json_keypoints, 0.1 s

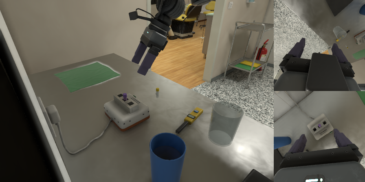R 542 -477 216, 46 -20 -86, -41 -91 0, 94. L 323 1 335, -2 -17 -98, 62 -78 12, 94. Base. Camera 862 -25 441, -48 -71 -51, -81 58 -5
{"right": {"points": [486.3, -453.1, 319.6, 564.7, -425.2, 216.1, 518.3, -529.3, 215.6]}, "left": {"points": [325.8, 22.0, 453.4, 358.4, -42.8, 342.1, 287.8, 45.7, 328.3]}, "base": [0.0, 0.0, 0.000]}

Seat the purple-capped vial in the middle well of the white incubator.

{"done": true}
